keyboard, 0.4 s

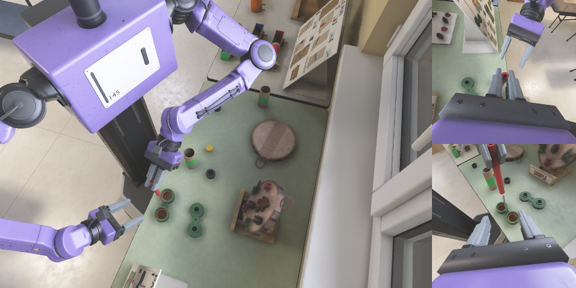R -278 897 267, 60 57 56, 68 0 -73, 62. L -207 826 329, -40 64 -65, -85 0 53, 14. Base. Camera 1041, -2 87 49, 100 2 0

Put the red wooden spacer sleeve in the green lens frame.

L> f4 x5
